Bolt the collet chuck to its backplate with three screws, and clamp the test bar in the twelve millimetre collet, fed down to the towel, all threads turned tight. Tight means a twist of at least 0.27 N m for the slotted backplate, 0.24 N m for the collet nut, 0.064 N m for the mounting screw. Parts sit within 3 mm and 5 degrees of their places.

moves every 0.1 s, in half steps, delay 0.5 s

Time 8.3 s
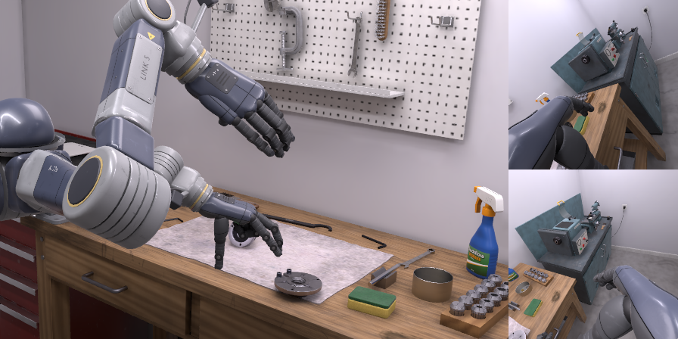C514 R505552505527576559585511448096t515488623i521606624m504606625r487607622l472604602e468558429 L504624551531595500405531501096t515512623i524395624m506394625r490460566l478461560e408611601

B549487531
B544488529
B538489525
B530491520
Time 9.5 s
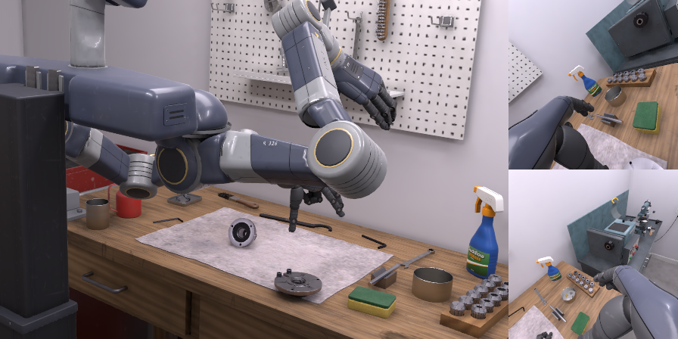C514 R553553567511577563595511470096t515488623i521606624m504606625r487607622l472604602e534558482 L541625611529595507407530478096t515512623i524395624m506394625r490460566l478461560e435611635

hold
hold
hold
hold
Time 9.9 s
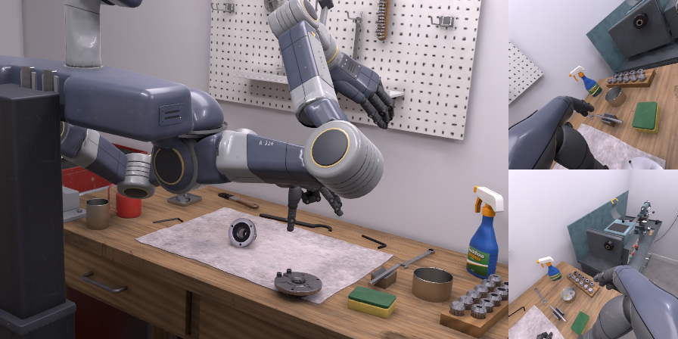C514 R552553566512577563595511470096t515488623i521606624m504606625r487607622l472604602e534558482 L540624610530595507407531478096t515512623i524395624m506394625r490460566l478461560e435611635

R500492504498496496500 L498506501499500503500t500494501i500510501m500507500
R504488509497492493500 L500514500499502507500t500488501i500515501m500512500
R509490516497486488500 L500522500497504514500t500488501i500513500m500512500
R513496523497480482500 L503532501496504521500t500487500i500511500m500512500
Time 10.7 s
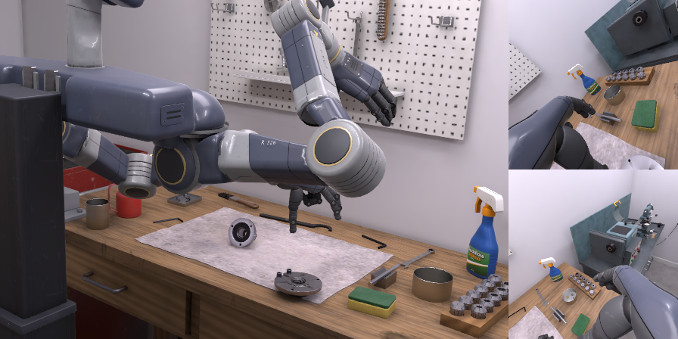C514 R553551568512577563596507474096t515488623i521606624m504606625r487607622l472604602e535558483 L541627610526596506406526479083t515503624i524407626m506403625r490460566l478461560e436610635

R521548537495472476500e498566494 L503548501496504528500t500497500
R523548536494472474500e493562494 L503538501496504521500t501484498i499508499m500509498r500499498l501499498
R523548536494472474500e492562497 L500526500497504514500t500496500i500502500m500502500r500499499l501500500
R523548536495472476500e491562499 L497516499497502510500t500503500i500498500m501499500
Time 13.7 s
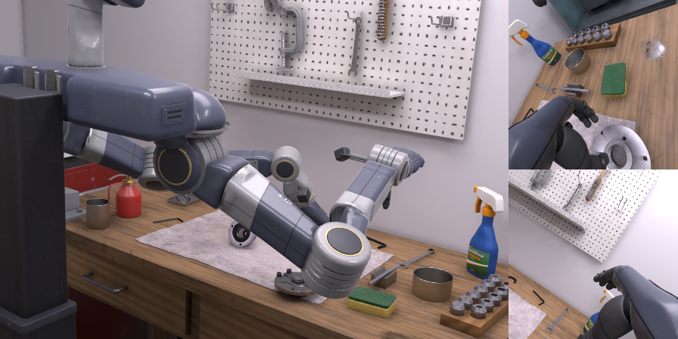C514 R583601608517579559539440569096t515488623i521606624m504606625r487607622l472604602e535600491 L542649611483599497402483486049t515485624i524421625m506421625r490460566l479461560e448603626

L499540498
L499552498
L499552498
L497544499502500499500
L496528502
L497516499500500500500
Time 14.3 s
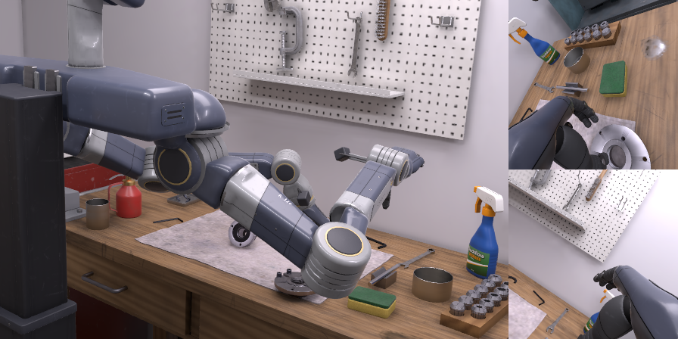C514 R583601608517579559539440569096t515488623i521606624m504606625r487607622l472604602e535600491 L542652611483599497402483486049t515485624i524421625m506421625r490460566l479461560e448604625

hold
hold
L496498500
hold
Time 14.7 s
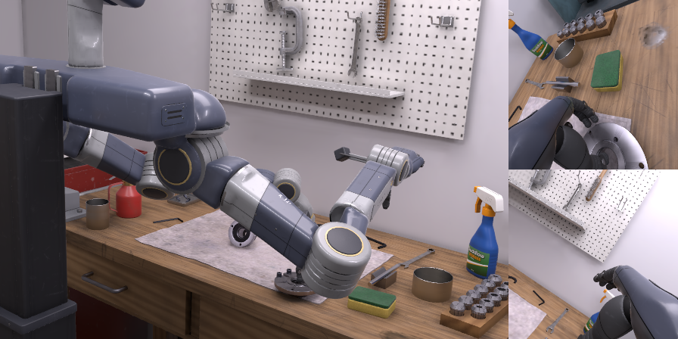C514 R583601608517579559539440569096t515488623i521606624m504606625r487607622l472604602e535600491 L542663610483598498403483486049t515485624i524421625m506421625r490460566l479461560e448607622

hold
hold
Lt500496500i500503500m500503500
Lt500494500i500505500m500504500
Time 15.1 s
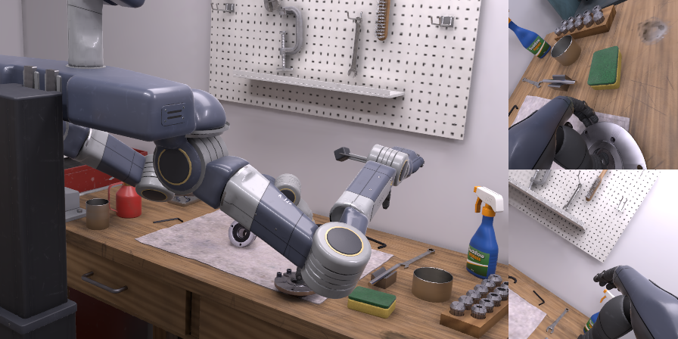C514 R583601608517579559539440569096t515488623i521606624m504606625r487607622l472604602e535600491 L542665610483598498403482486049t515485624i524421625m506421625r490460566l479461560e448608621

Li500505500m500504500
Lt500496500i500505500m500504500
Lt500497500i500505500m500504500
Lt500497500i500505500m500504500
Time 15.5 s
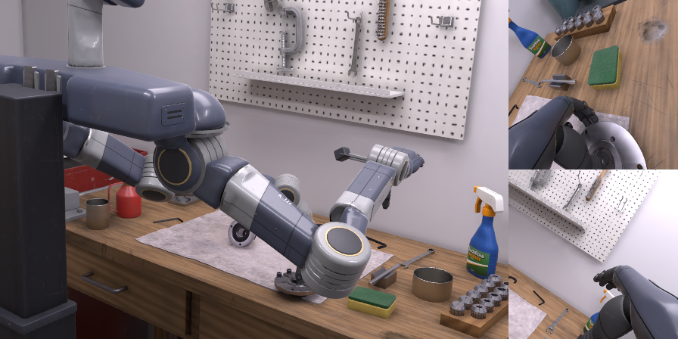C514 R583601608517579559539440569096t515488623i521606624m504606625r487607622l472604602e535600491 L542666610483598498403482486049t515485624i524421625m506421625r490460566l479461560e448608621

Lt500497500i500505500m500504500
Lt500496500i500505500m500504500
Lt500501500i500505500m500504500
Li500501500m500504500
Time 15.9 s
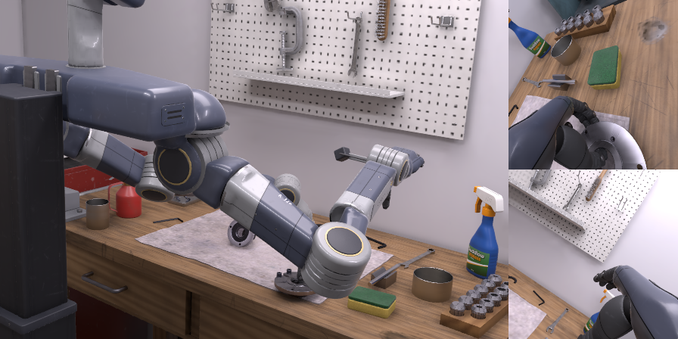C514 R583601608517579559539440569096t515488623i521606624m504606625r487607622l472604602e535600491 L542666610483598498403482486037t515479624i524427625m506426625r490460566l479461560e448608621

Lm500504500
Li500499500m500504500
Lm500504500
Lm500504500
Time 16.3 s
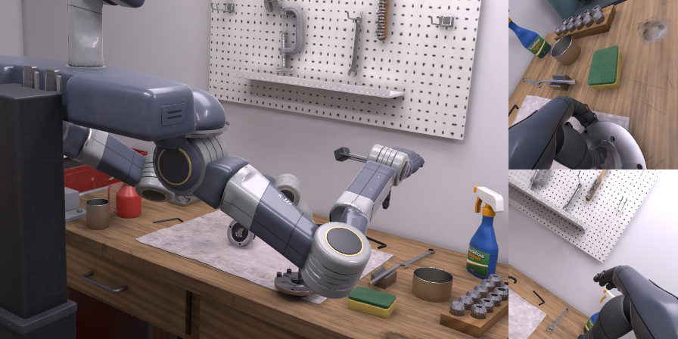C514 R583601608517579559539440569096t515488623i521606624m504606625r487607622l472604602e535600491 L542665610483598498403482486029t515478624i524434626m506433625r490460566l479461560e448608621

Lt500494499i499504499m500502499
Lt501479495i499511497m500508496r500500498l500500498
Lt503465488i498517494m499514493r500500497
Lt504462484i497519493m499516492l501500497
Lt504465485i497520493m499513494r500500497
Lm500511496r500500497l501499497
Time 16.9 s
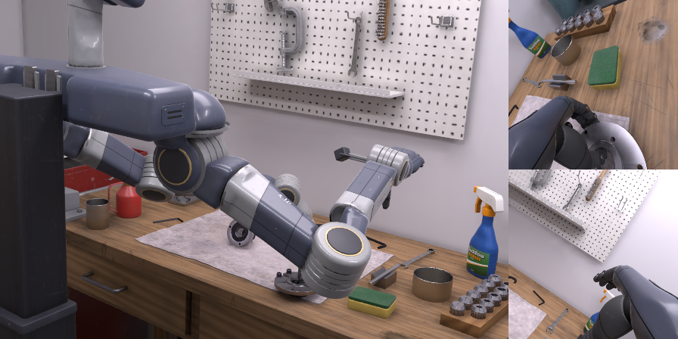C514 R583601608517579559539440569096t515488623i521606624m504606625r487607622l472604602e535600491 L542666610483598498403482486027t515478624i524434625m506438625r490460566l479461560e448608621

Li498516494r500500497
Lt505468485i498514495r500500497l500500498
Lr500500497l500500498
hold
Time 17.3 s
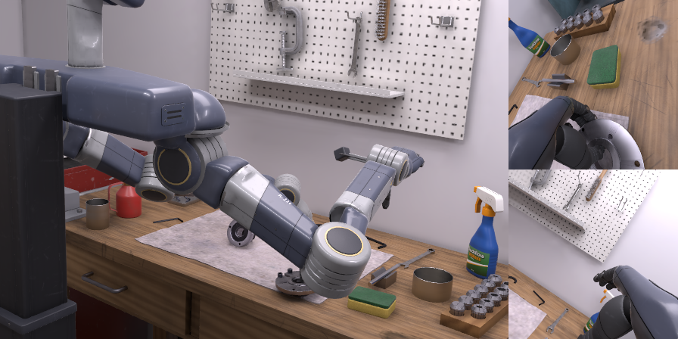C514 R583601608517579559539440569096t515488623i521606624m504606625r487607622l472604602e535600491 L542666610482598497403482486010t515468622i523439623m505446621r490460563l479461557e448608621

hold
Lm500506498r499499498l500499499e498514486
Le498524475
Le498522475
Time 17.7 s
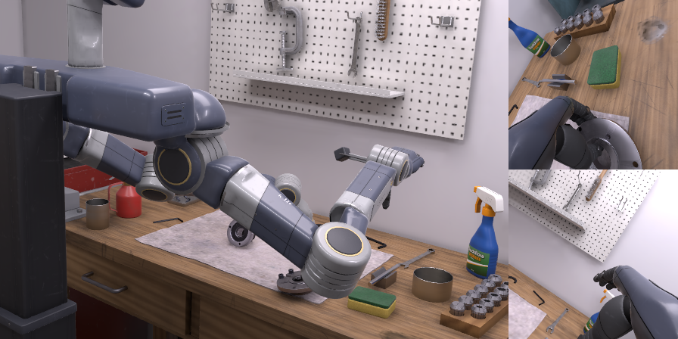C514 R583601608517579559539440569096t515488623i521606624m504606625r487607622l472604602e535600491 L542665610482598498403482486006t515467623i523443623m505448621r491460560l479460554e448608621

Lr500499499l500499499e500520474
Le500518474
Le502516473
Li497515494r500498499e501514471
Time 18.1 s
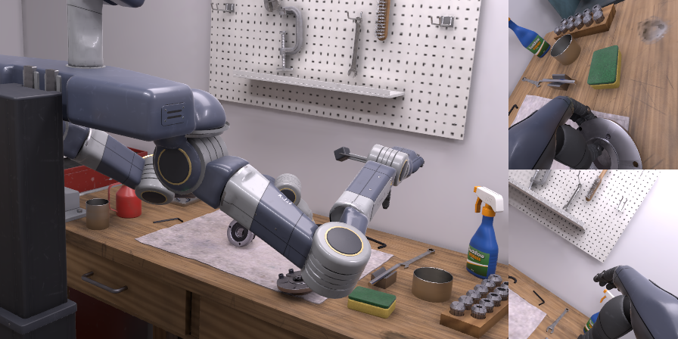C514 R583601608517579559539440569096t515488623i521606624m504606625r487607622l472604602e535600491 L542665610482598498403482486007t515467622i524442623m506448621r490459557l479459552e448609620

L497498499500500496500
L496496500503500490500
L492490501503500481500
L489488500502500473500
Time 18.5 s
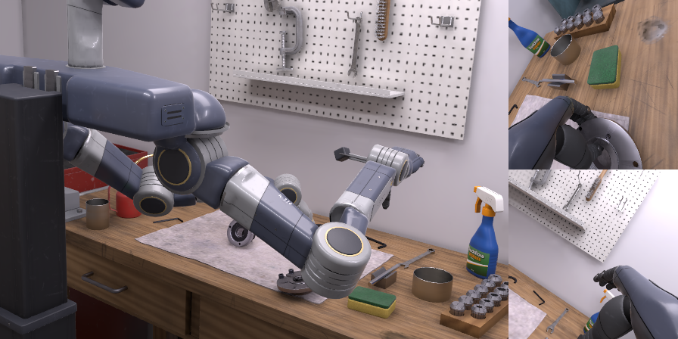C514 R583601608517579559539440569096t515488623i521606624m504606625r487607622l472604602e535600491 L542665610482598497403482486007t515467622i524442623m506448622r490458556l478458551e448614614

L485486500504500466500
L484484498505500464500
L481484497504500462500
L481484497506502461500
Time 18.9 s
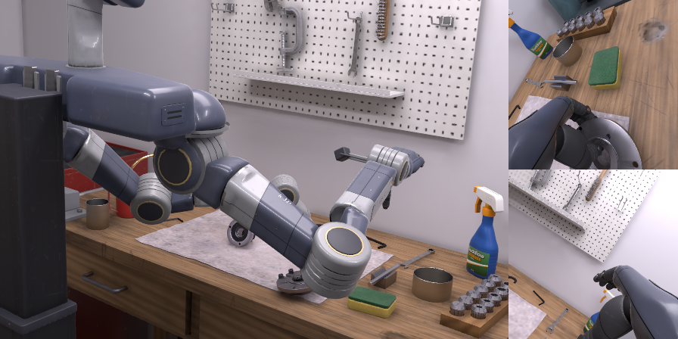C514 R583601608517579559539440569096t515488623i521606624m504606625r487607622l472604602e535600491 L542665610486599499402486486007t515467622i524443623m506448622r490457556l478458551e446617611

L480484498506500461500
L479478496506500461500
L476476495504500462500i497510496m499508496
L476474495505500464500
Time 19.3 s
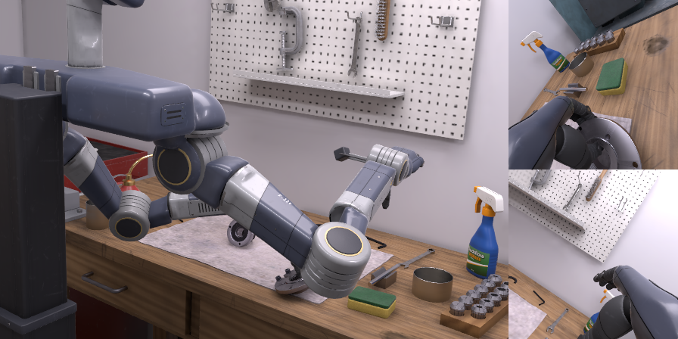C514 R583601608517579559539440569096t515488623i521606624m504606625r487607622l472604602e535600491 L540662610510599502402511485006t515467622i524443623m506448622r490457556l478458551e434628612

L474474495505500464500t502472486i497513495m499513494
L474474495504500462500t501471486i498515495m500515494
L472476496504500462500
L470476495506500463500
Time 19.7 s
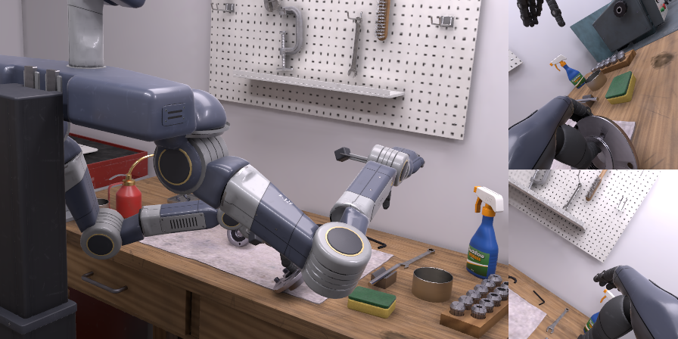C514 R583601608517579559539440569096t515488623i521606624m504606625r487607622l472604602e535600491 L537659610539592506409539487001t517462621i524446622m506446623r490457556l478458551e419638608

L469472493506500463500t501469484i496513494m503510495
L470476491505502464500
L474478493504502468500
L479474496504500472500
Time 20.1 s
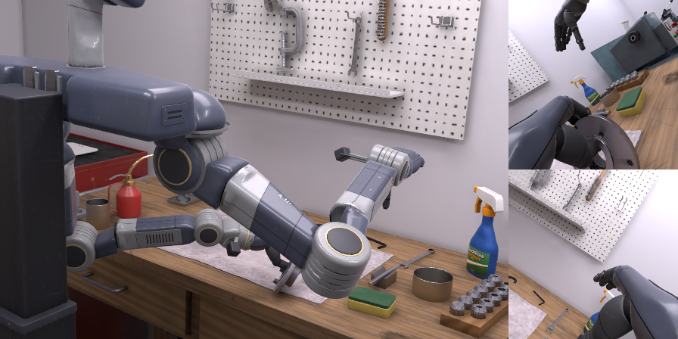C514 R583601608517579559539440569096t515488623i521606624m504606625r487607622l472604602e535600491 L533654609563577509424563488000t517462622i524447623m502449623r490457555l478458551e405644601

L486464497504500477500
L490458497503500481500t500469484i497513494m503510494
L495454498502500484500
L496452495500500485500
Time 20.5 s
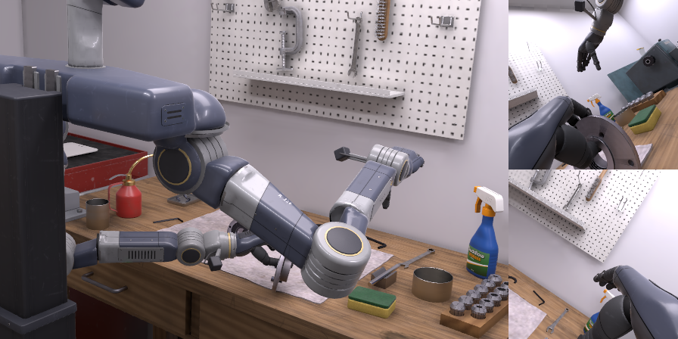C514 R583601608517579559539440569096t515488623i521606624m504606625r487607622l472604602e535600491 L528650608581557512444582492000t517463622i523448623m502450623r490457555l478458551e395646592

L495454498501500487500t499469484
L496458500502500488500
L496468500501500491500
L496478500500500494500
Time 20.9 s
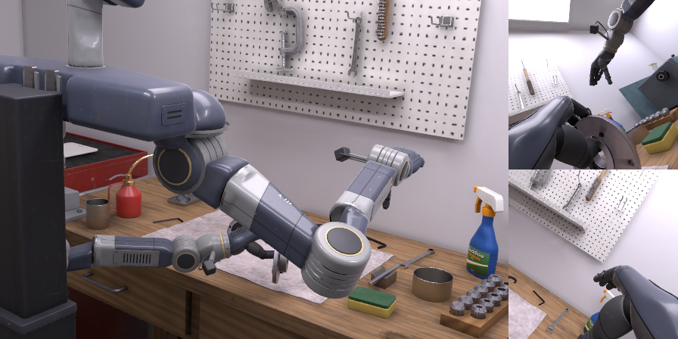C514 R583601608517579559539440569096t515488623i521606624m504606625r487607622l472604602e535600491 L526642608590542513459591494000t517463622i523448623m503450623r490457555l478458551e392647590

L496486500501500497500t498469484
hold
hold
hold
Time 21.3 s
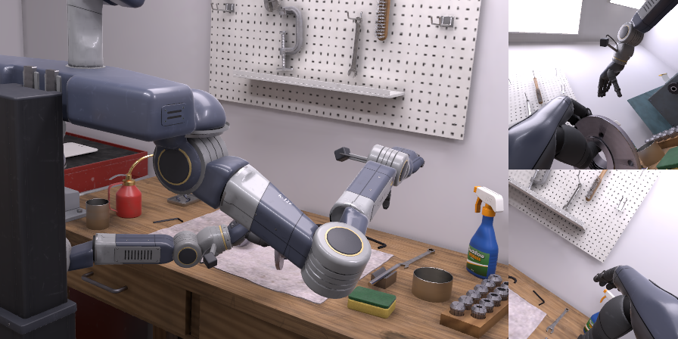C514 R583601608517579559539440569096t515488623i521606624m504606625r487607622l472604602e535600491 L526634608594532514468595495000t517463622i524448623m503450623r490457555l478458551e393647590

B504500500
Lt497469484 B513500500
L498496501 B524501499
B534502499
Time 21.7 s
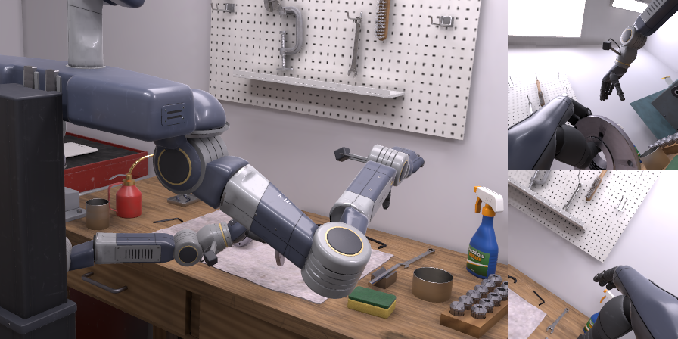C514 R583601608517579559539440569096t515488623i521606624m504606625r487607622l472604602e535600491 L526632608594530514470595496000t517463622i524448623m503450623r490457556l478458551e393647590

B542502499
B548502500
B551502499
B551502499
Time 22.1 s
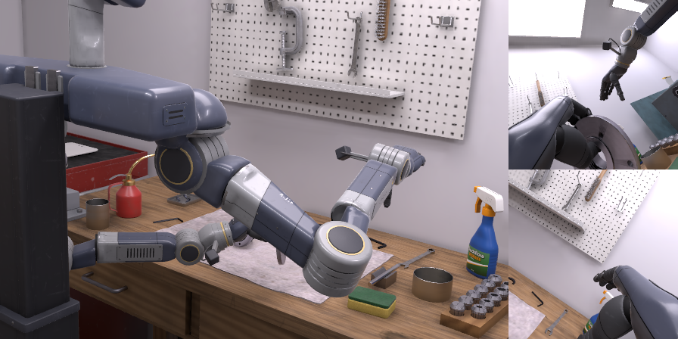C514 R585600611518579559539439569096t515488623i521606624m504606625r487607622l472604602e538600495 L528631611594530514470595496000t516463622i523448623m503450623r490457556l478458551e397647595

B549501499
Lt496469483m502511493 B544501499
B537501499
B528501499
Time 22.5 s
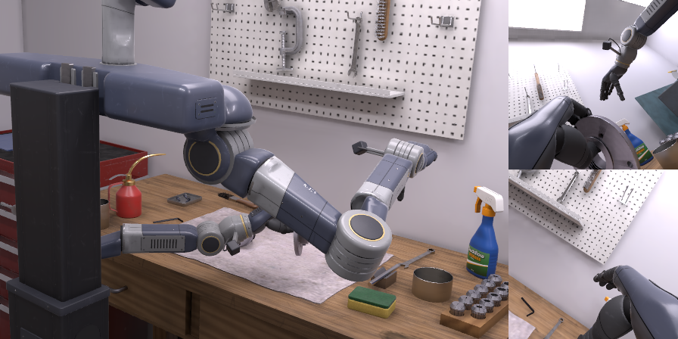C514 R596601627517579559540440569096t515488623i521606624m504606625r487607622l472604602e546600507 L539632627594531514470595495000t516463622i523448623m503450623r490457556l478458551e405647607

B517501500
Lm501511494
hold
Lm500510495
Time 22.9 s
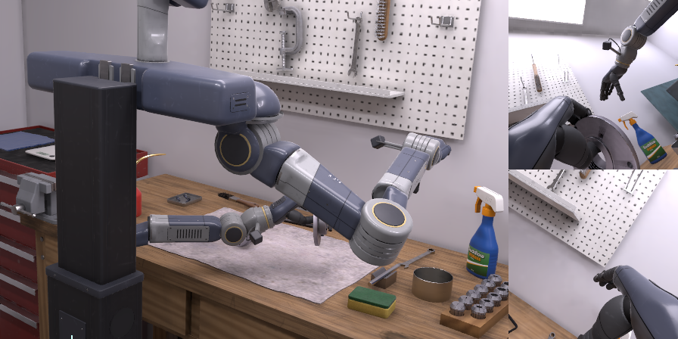C514 R609601643517579559540440569096t515488623i521606624m504606625r487607622l472604602e559600524 L552632644594531513470595496000t516463622i523448623m504450623r490457556l478458551e418647624

Li497511495m499507497
Lm499508496
Lm500510495
hold
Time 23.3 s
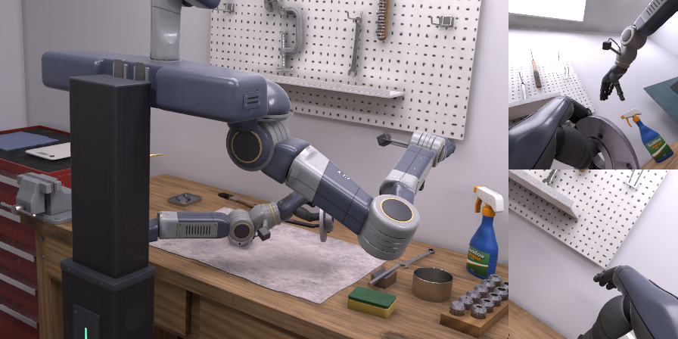C514 R612601648517579559540440569096t515488623i521606624m504606625r487607622l472604602e563600531 L555632649594530513470595496000t516463622i523449623m506449623r490457556l478458551e422647631

Lm501511494
Lm502513493
hold
L494496500m500510495
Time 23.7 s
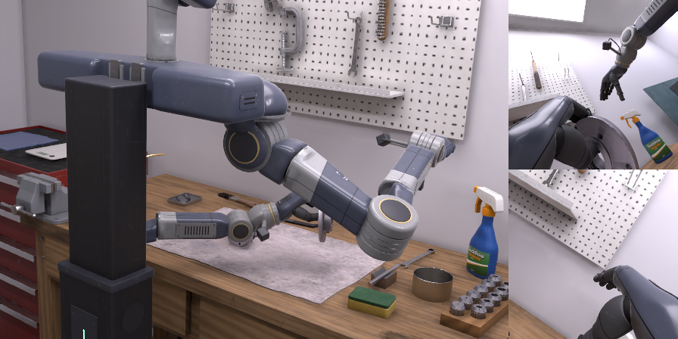C514 R612601648518579559540440569096t515488623i521606624m504606625r487607622l472604602e563600531 L555632648594530513470595496000t515463622i523449623m505449623r490457556l478458551e422647631

L487498501
L474500500499500503500
L455504501500500504500m502512493
L438506501500500504500m502513492
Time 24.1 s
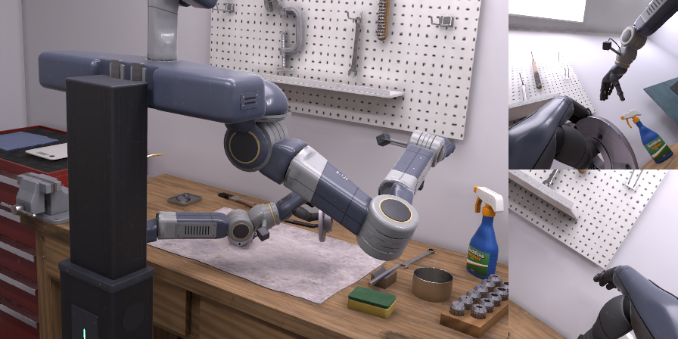C514 R612601648518579559540440569096t515488623i521606624m504606625r487607622l472604602e563600531 L555632648594530513470595496000t515464622i523449623m505449623r490457556l478458551e422647631

L427508502500500504500
L423510501500500504500t497468483m501512493
L422512504500500506500m500510495
L425512502500500506500
